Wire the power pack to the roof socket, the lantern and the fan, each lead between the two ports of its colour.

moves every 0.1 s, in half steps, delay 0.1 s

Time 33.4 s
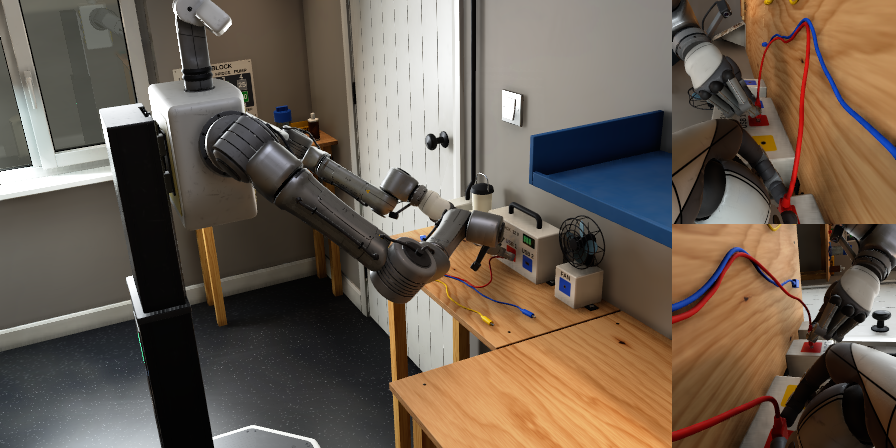C521 R597693664567567532460497592004t517536621i519564623m507549568r489547560e520646559 L578693711573564523465506593001t518461622i520437623m507451567r488453560e457635755

R515500507503506503500t503523490i504481490 L510500503496498501500t504477489i504521488
R517500507t503526488i504479488 L511500504t504474488i505523487
R518500508t504528486i505476486 L513500504t504472486i505525484
Rt504528487 Lt504472486
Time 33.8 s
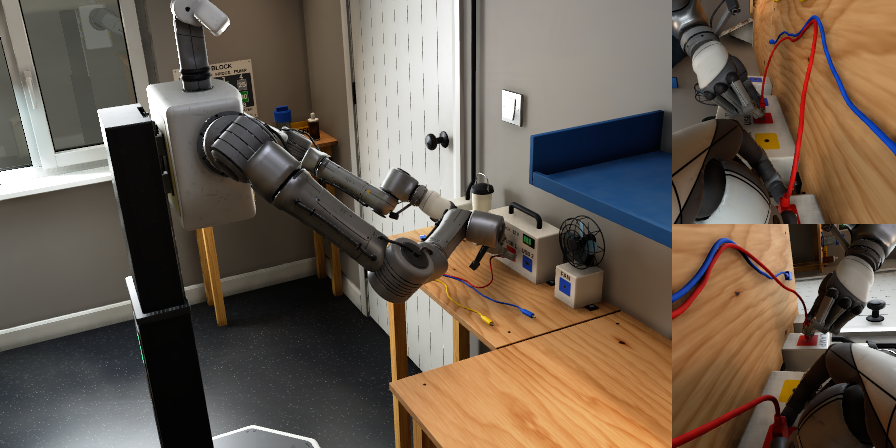C521 R598692665567568531463494593004t517537621i519564623m507549568r489547560e521646561 L578693711573565522464509593001t518461622i519437623m507451567r488453560e458635754

Rt503528487 Lt504472487i505525485
Rt503528487 Lt504472486
Rt503528487 Lt505471486
Rt504528487 Lt505471486
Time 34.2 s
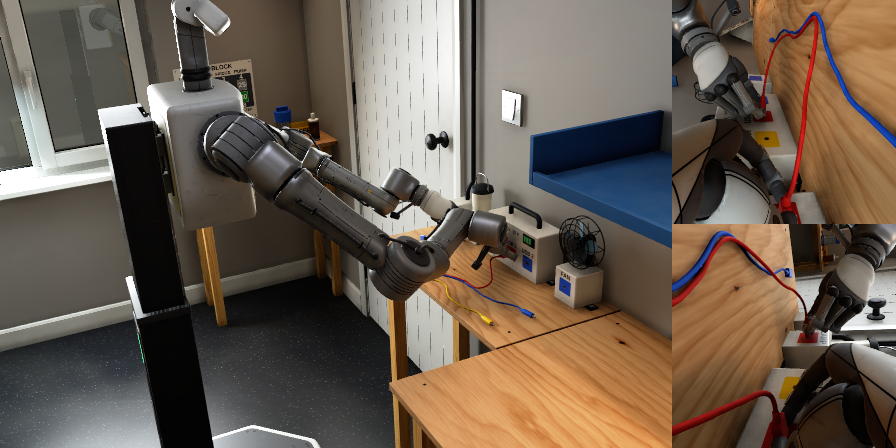C521 R599693665567568531463495593004t517537621i520564623m507549568r489547560e521646561 L579693711573565522463509593001t518462622i520438623m507451567r488453560e458635754

Rt504528487 Lt505471486
Rt504528487
Rt504528487
Rt504528487
Rt504528487
Rt504528487 L503500499
R502498501t504528487 L499498497
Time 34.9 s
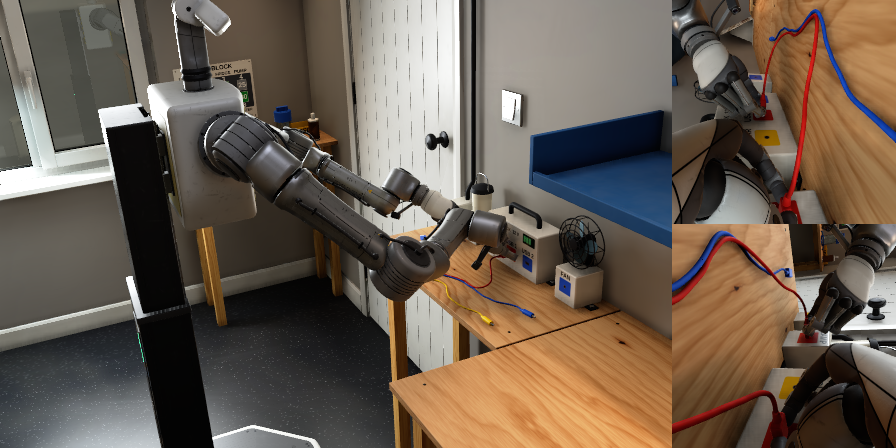C521 R599693665567568531463494593004t517537621i520564623m507549568r489547560e521646561 L579693711573565522463509593001t518461622i520437623m507451567r488453560e458635754

R500498500t504528487 L495498496
R498498499t504528487 L491498495
R496498499t504528487 L491498495t505474487i504523486
Rt504528487 Lt505473486i504524485
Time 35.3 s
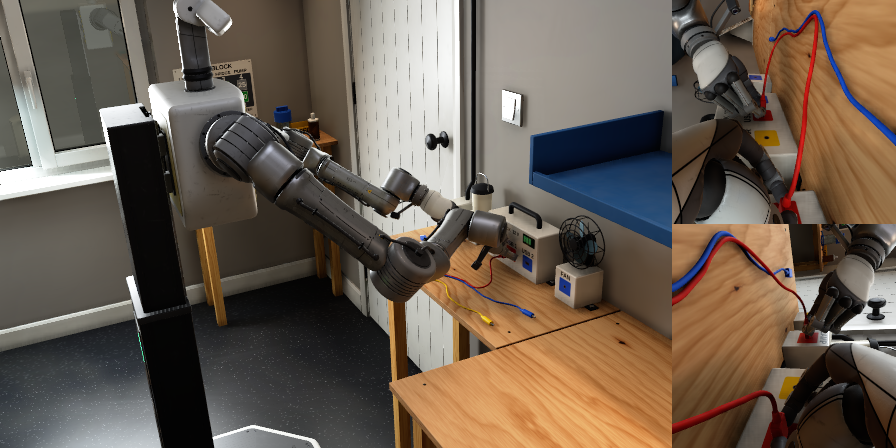C521 R599693665567568531463494593004t518537621i519564623m507549568r489547560e521647560 L579693711573565522463509593001t518461622i519437624m507451567r488453560e457636754

Rt504528487 Lt505472485i505525484
Rt504528487 Lt505472485
Rt504528487 L493498496t505472485
Rt504528487
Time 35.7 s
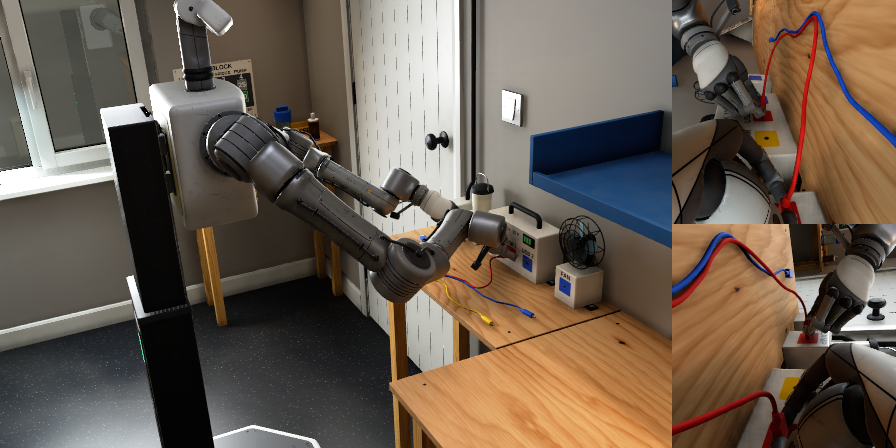C521 R599693665567568531463494593004t518537621i519564623m507549568r489547560e520647560 L579693711573565522463509593001t518461622i519437624m507451567r488453560e457636755

Rt504528487
Rt504528487
Rt504528487
Rt502515495i502487494
Rt500499500i500499500
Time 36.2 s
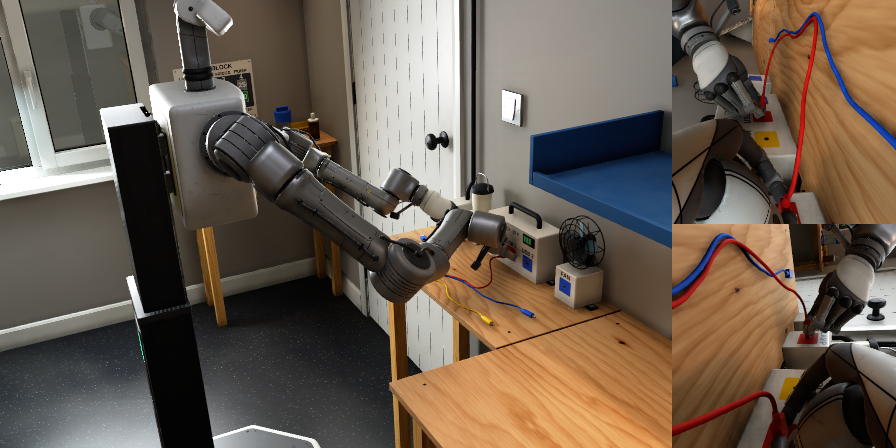C521 R599693665567568531463495593004t518537621i519564623m507549568r489547560e520647560 L579693711573565522463509593001t518461622i519437624m507451567r488453560e457636755

Ri500501500
hold
Rt500500499i500501500
Rt500499500i500501500
Rt499497500i499504500
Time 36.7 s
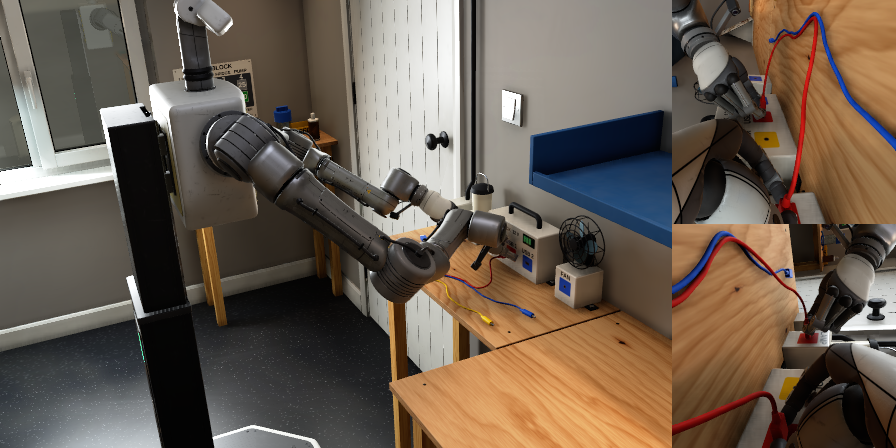C521 R599693665567568531463494593007t517535621i519566624m507549568r489547560e521647560 L579693711573565522463509593001t518461622i519437624m507451567r488453560e457636755

Rt499496500
Rt500498500i500502500
Rm500500501r500499501
R492498498i500501500m500499506r500498505
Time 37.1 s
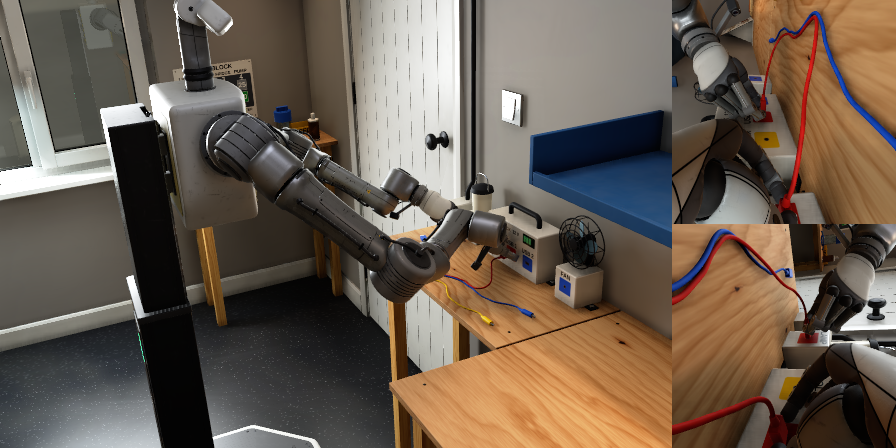C521 R599693665567568531463494593012t517531621i519570624m507549568r489547560e521647560 L578693711573565522463509593001t518461622i519437624m507451567r488453560e457636755

R487498494498500499500t500500501r500499506
R482498490496500501500i499500500m500500506r500499506
R480498491493500502500i499500500m500500506r500499505
R480500491493500502500m500499505r500499504
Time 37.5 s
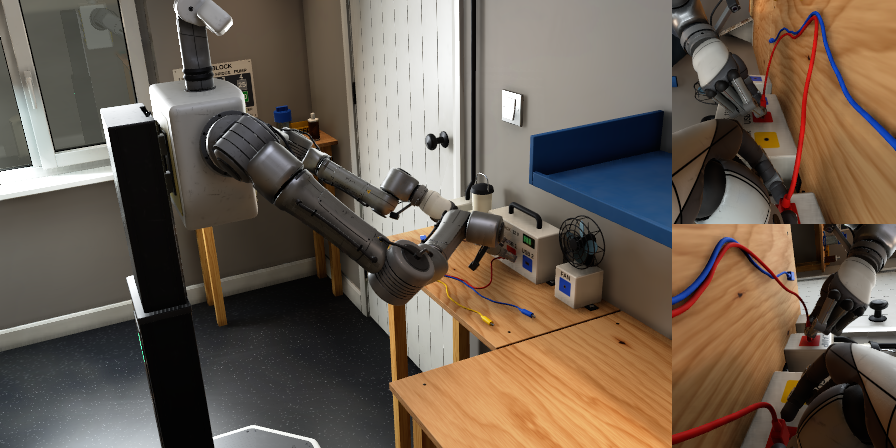C521 R596693664566569529463496593012t517531622i518570624m507548575r489544567e519648558 L578693711573565522463509593001t518461622i519437624m507451567r488453560e457636755

R480500491493502502500m500500502r500499503
R485500493m500500502
Rm500500502
hold
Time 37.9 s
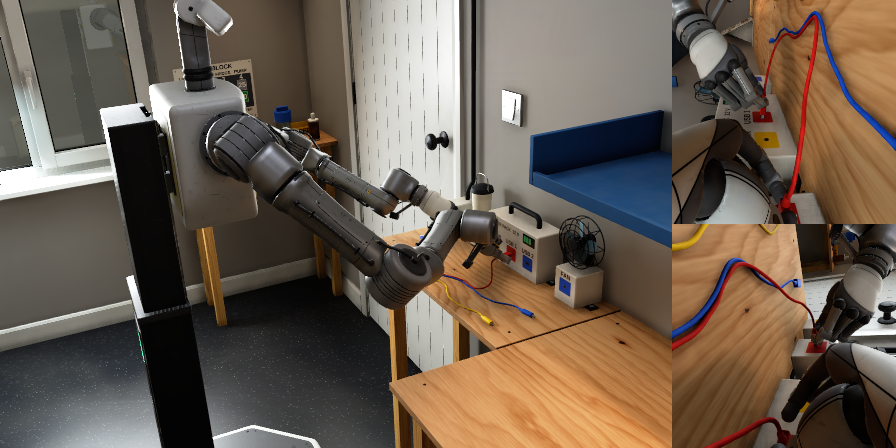C521 R593694662566571526464500593012t516531622i518570624m507548579r489543571e518649557 L578693711573565522463509593001t518461622i519437624m507451567r488453560e457636755

hold
hold
Rt500504500i500496500 Lt505475487i504522487
R496498499t501505500i501495500 Lt505477489i504519490
Rt501505500i501495500 Lt505479490i503518491
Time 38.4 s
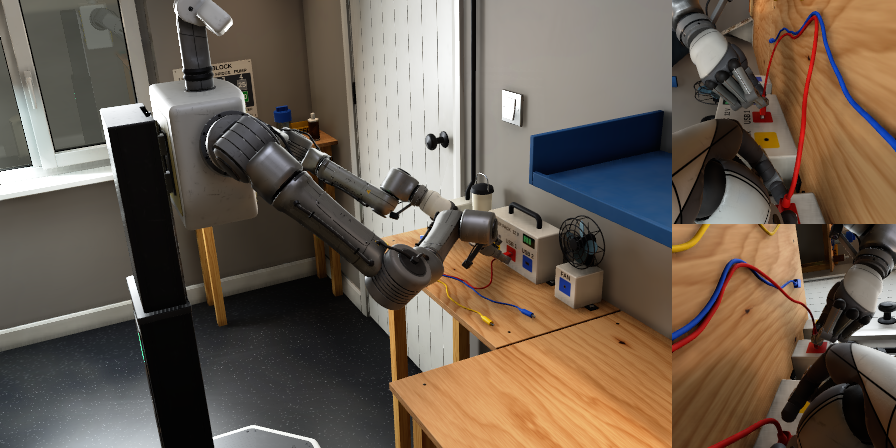C521 R593694662566571526464499593009t517533622i518568624m507547580r489543571e518649557 L578693711573565522463509593001t518461622i520437624m507451567r488453560e457636755

Rt501505500i501495500 Lt505480491i503517491
Rt501505500i500495500 Lt504481491i503516492
Rt501505500i500495500 Lt505482492i503515493
Rt500504498i500496498
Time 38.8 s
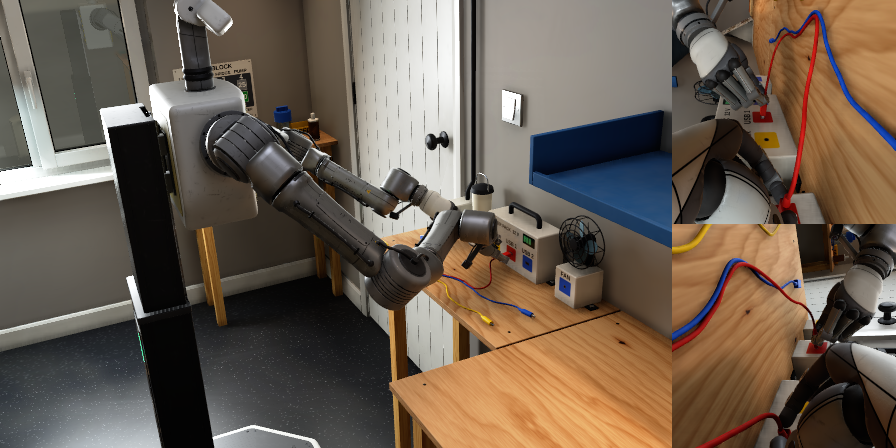C521 R593694662566571526464499593002t517538623i519564625m507547580r489543571e518649557 L578693711573565522463509593001t518461622i519437624m507451567r488453560e457636755

Rt501510496i502491495m500500497r500501498 Lt505483492i503514493
Rt501515493i503485491r500500497 Lt505483492
Rt502517493i503484491m500500496r500500497 Lt504484492
Rt502518493i503483491m500500497r500500497 Lt504484493
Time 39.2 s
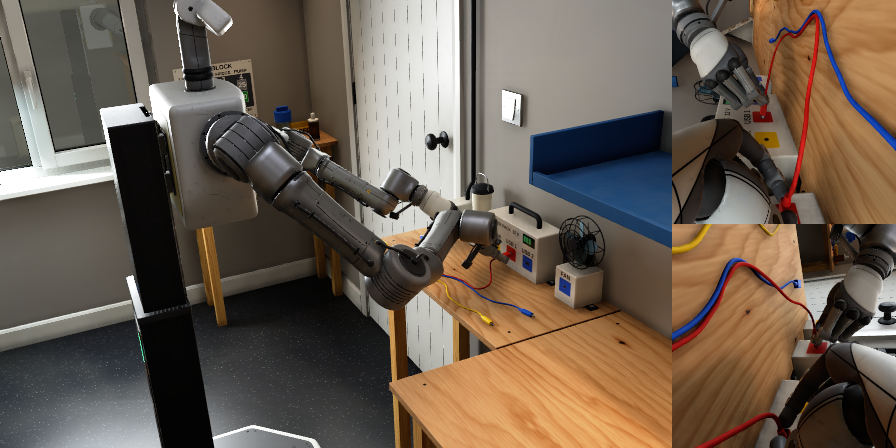C521 R593694662566571526464499593002t517537623i518564624m507548577r489544569e518649557 L578693711573565522463509593001t518461622i520437624m507451567r488453560e457636755

Rt502518493m500500497r500500497 Lt505484493
Rt502518493m500500497r500500497 Lt505484493
Rt502518493m500500497r500501497 Lt505484493
R499498502t502517493m500500497r500501497 Lt505484493
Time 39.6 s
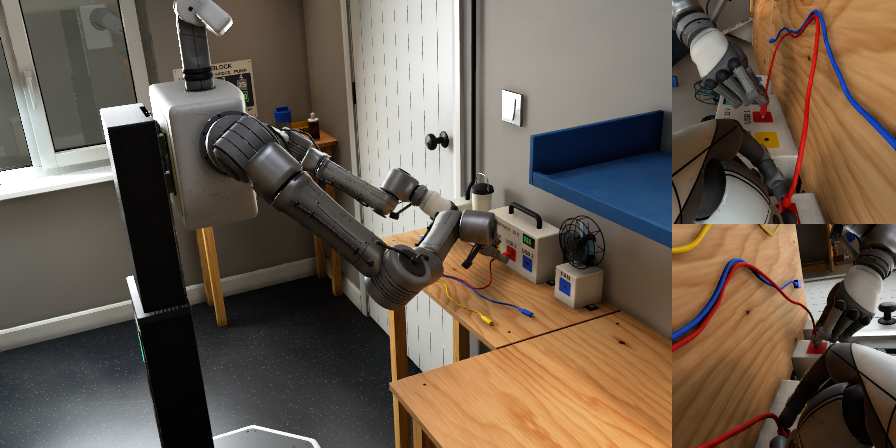C521 R593694662566571526464499593002t517538623i518564625m507548573r489544564e518649557 L578693711573565522463509593001t518461622i520437624m507451567r488453560e457636755

R501500503t502517493m500500497r500501497 Lt505484493
R503500505t502517493m500500497 Lt505484493
R505500506t502517493m500501497r500501498 Lt505484493
R507498504t502518493 L497498497t505484493
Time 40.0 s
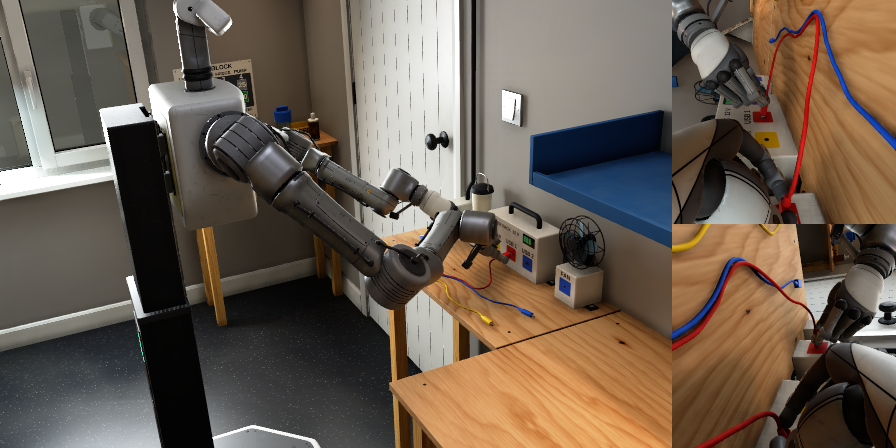C521 R593694663566571526464499593002t517538623i518564624m507548569r489545561e518649558 L578693711573565522463509593001t518461622i520437624m507451567r488453560e457636755

R510498503t501518493r500502499 Lt505484493
R511498504t501518492 Lt505484493
R511500504t501518492 Lt506484493
R513498504t501518492 Lt506484493
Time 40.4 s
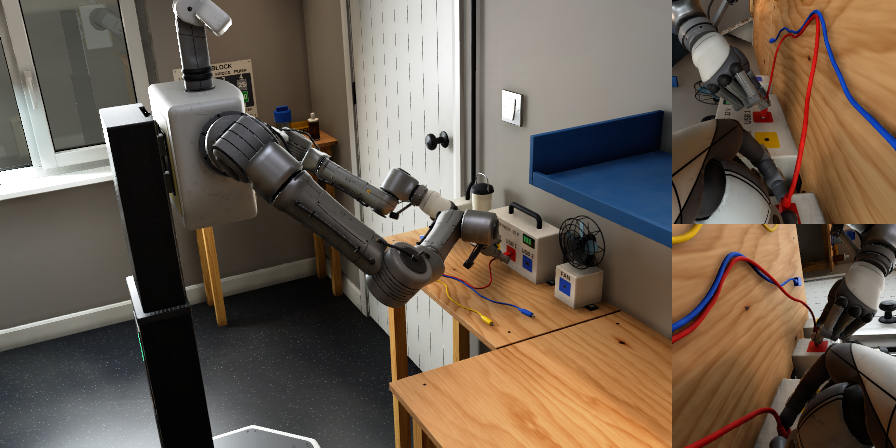C521 R594694663566571526464499593003t517537623i519564624m507549568r489547560e519648559 L578693711573565522463509593001t518461622i520437624m507451567r488453560e457636754

R515498505t501518493 Lt506484493
R515498505t501518493 Lt506484493
R515502505498500499500t502518493 Lt506484493
R517502505t502518493 Lt506484493
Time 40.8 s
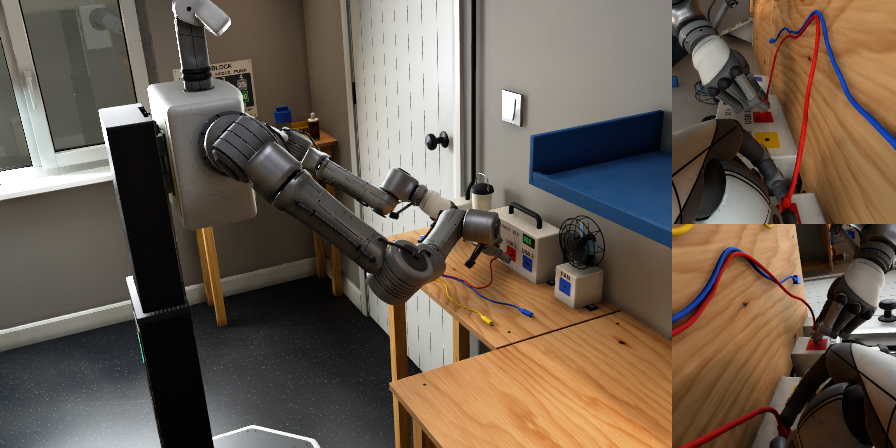C521 R595694664566571526464499593003t517537623i519563623m507549568r489547560e520648560 L578693711573565522463509593001t518461622i520437624m507451567r488453560e457636754

Rt502518493i503484492 Lt506484493
Rt502519494 Lt506484493
Rt502519494 Lt506484493
Rt502519494 Lt506484493
R512502502t502519494 Lt507484493
R506500500t502519494 Lt507484493
R503500499t502519493 Lt507484493
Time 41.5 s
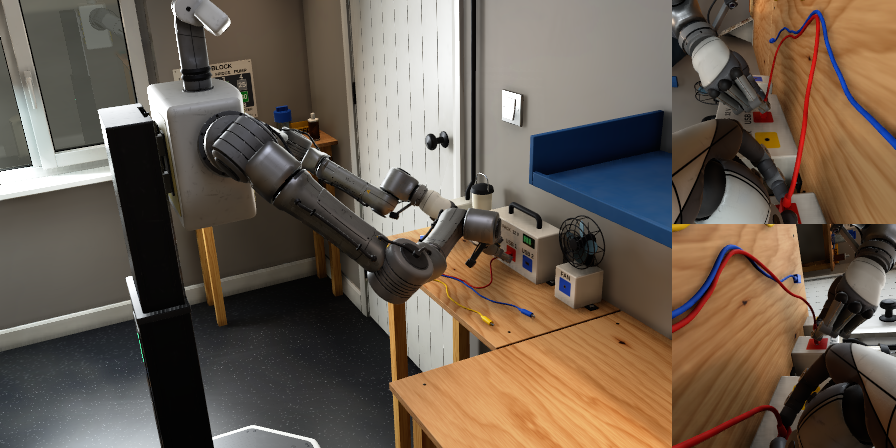C521 R596694664566571526464500593003t517537623i520563623m507549568r489547560e520647560 L578693711573565522463509593001t518461622i520437624m507451567r488453560e457636754

R499500497500500500500t502519493 Lt507484493
R497500497t502518493 Lt507484493
Rt502518493 Lt507484493
Rt502518493 Lt507484493
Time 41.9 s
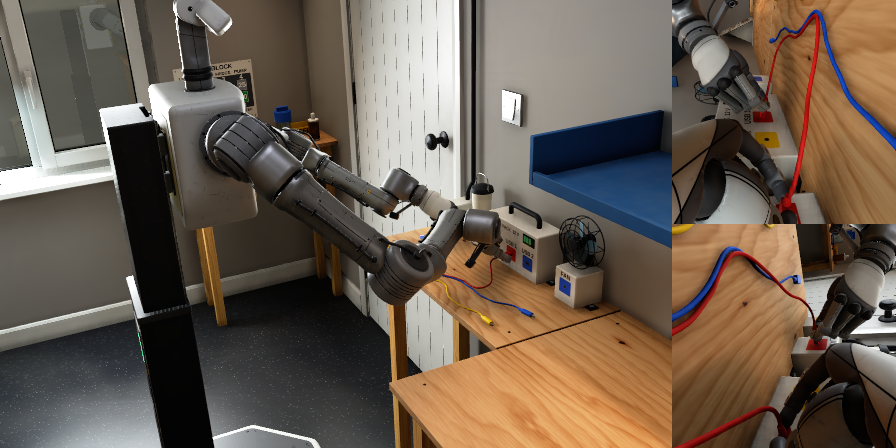C521 R595694664566571526464499593003t517537623i519563624m507549568r489547560e520648559 L578693711573565522463509593001t518461622i520437624m507451567r488453560e457636755

Rt502518493 Lt507484493
Rt502518493 Lt507484493
Rt502518493 L499498497t508475487i503523486m500501501r501501501
Rt502518493 L501498498t509465479i506532477
R499500497t502518493 L504498499t509464478i507532476
Rt502518493 L506500500t509463477
Rt501515494i502485493 L510498503t509463478r500500499
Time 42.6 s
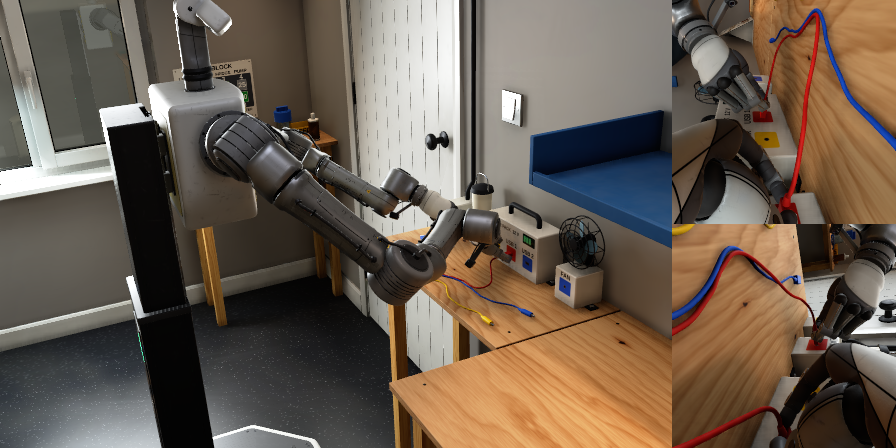C521 R595694664566571526464499593003t517537623i519564624m507549568r489547560e520648559 L578693711573565522463509593000t518461622i519437624m507452568r489454561e457636754

Rt501510496i501490495 L511498504t509463478
Rt501509497i501491496m500500499 L513500504t509464478
Rt501509497 L514500502t509464478
Rt501509497 L513500504t505465480i508534475
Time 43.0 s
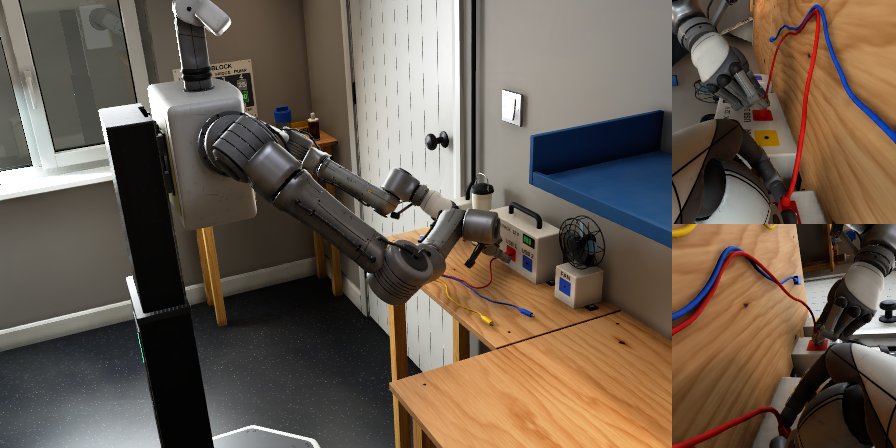C521 R595694663566571526464500593003t517537623i519564624m507549567r489547560e519648559 L579694711573565522463509593000t518461622i519436623m507452568r489454560e458635754

Rt501509497 Lt505465480
Rt501509497m500500501 Lt505465480
Rt501509497 Lt505465480
Rt501509497 Lt505465480
Rt500509497 L510500501t505465480
Rt500509497 L504498499t505465480
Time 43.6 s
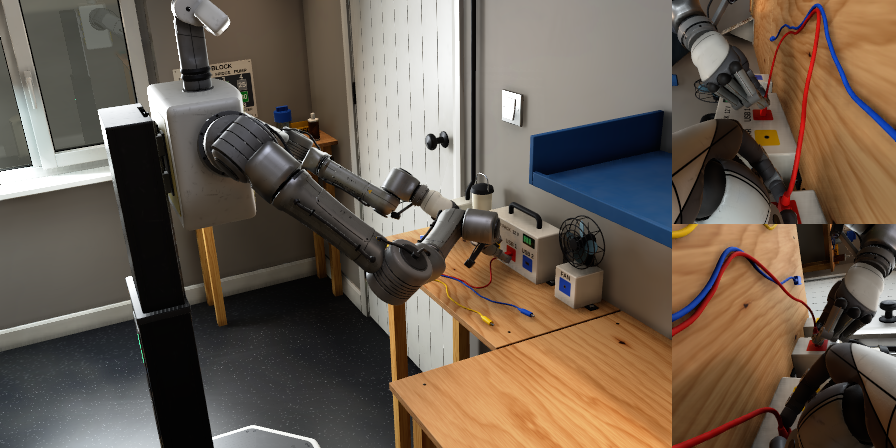C521 R595694663566571526464500593003t517537623i519564624m507549568r489547560e520648560 L579694711573565522463509593000t518461622i519436623m507452568r489454560e458635754

Rt500509496i502490495 L501498498500500500500t505465480
Rt500511496i502488495 L495498496t505465480
Rt500513495i502487493 L493496496t505465480
Rt501514495i503486493 Lt505465479
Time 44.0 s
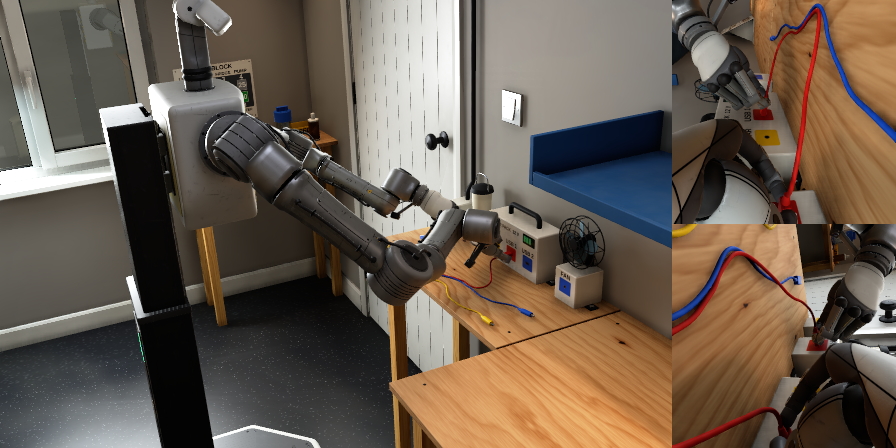C521 R595694664566571526464500593003t517537623i519564624m507549568r489547560e519648559 L579693711573565522463509592000t518460622i519436623m507452568r489454560e457636754

Rt501516494i503484492 Lt505465479
Rt501517493i503483491 L495498494t505465479
Rt501517493 Lt505465479
R503498499t502526488i505475484m500500501r500499501 Lt505465479
R506498500t504537479i508466474 Lt505465479
R510498503t504537478i508466473 Lt505465479
R511498504t504537479m500500499r500500499 Lt505465479
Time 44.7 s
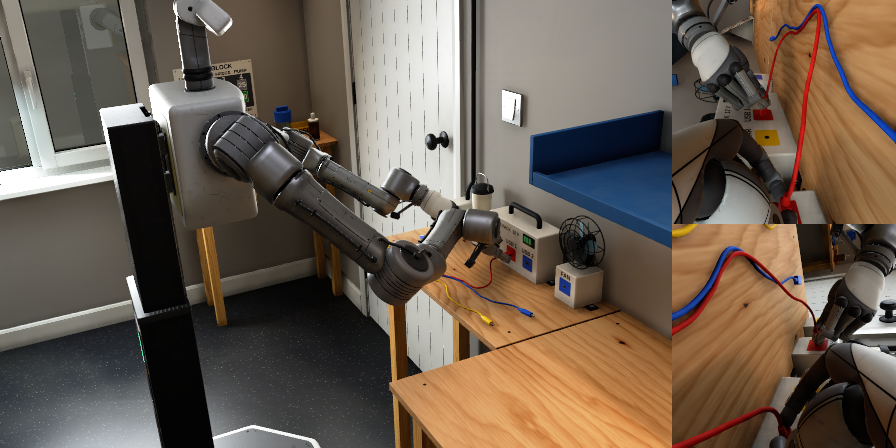C521 R595694663565571526464499593003t518538623i519564624m507549569r489546561e520648559 L579693711573565523463509592000t518460622i519436623m507452568r489454560e457636754

R513498504t504537479i508465473 Lt505465478
R517498505t504536479 Lt505465478
Rt505537479i508465475 Lt505465478
R517496507t505536479 Lt505465478
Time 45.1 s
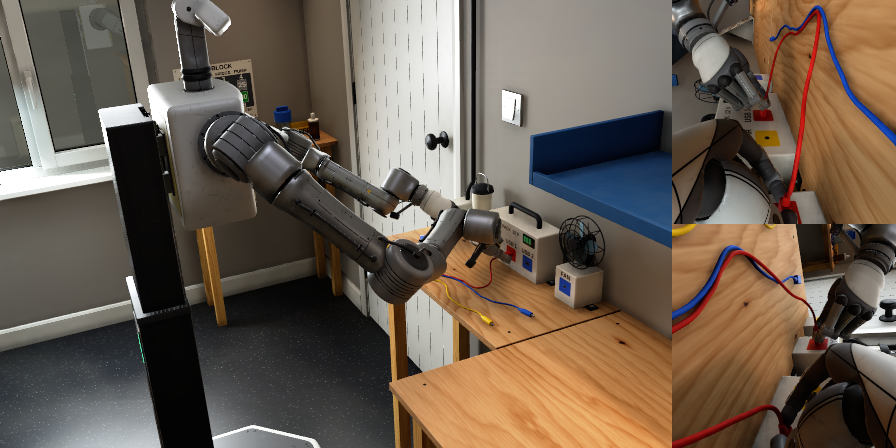C521 R596694663565571526464500593002t518539622i519566623m507549568r489546560e520647560 L579693711573565523463509592000t518460622i519436624m507452568r489454560e457636754

Rt505536479 Lt505465479
Rt505537479 Lt505465479
Rt505537480 Lt505465479
Rt505537480 Lt505465478
R511498506t505537479 Lt505465478
R505498504t505536479 Lt505465478
R499498502t505536479 Lt505465478
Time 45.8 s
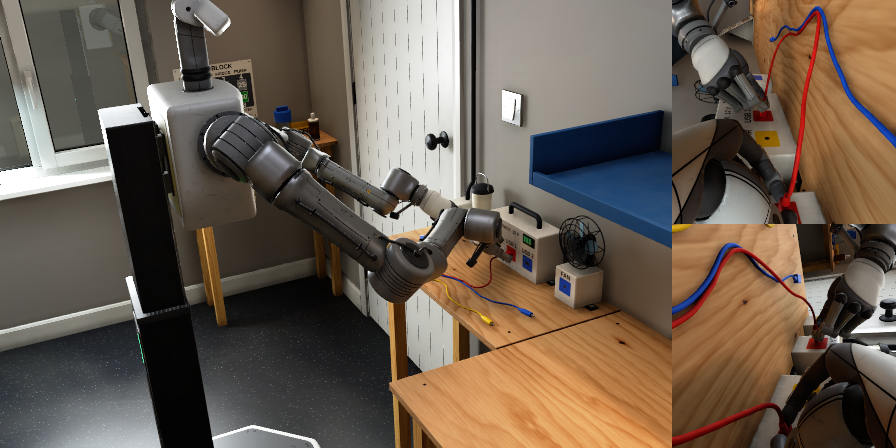C521 R596694663565571526464500593002t518539622i519565623m507549568r489546560e520647560 L579693711573565523463509592000t518460622i519436623m507452568r489454560e457636754

R496496499t505537479 Lt505465478
R492496498t505537479 Lt505465478
Rt505536479 Lt505465478
Rt505536478 Lt505465478
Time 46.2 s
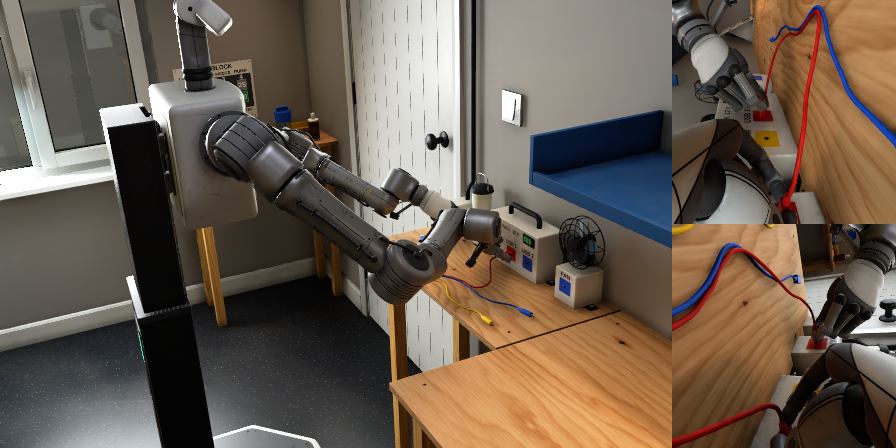C521 R595694663566571526464500593002t518540623i518566624m507549568r489546560e520647559 L579693711573565522463509592000t518460622i519436623m507452568r489454560e457636754

Rt505535478i509463474 Lt505465478
Rt505535478 Lt505464478
Rt505535478 Lt505464478
Rt502520491i504479489 Lt502480491i504519490
Rt500501500i500499500 Lt500500499i500501500
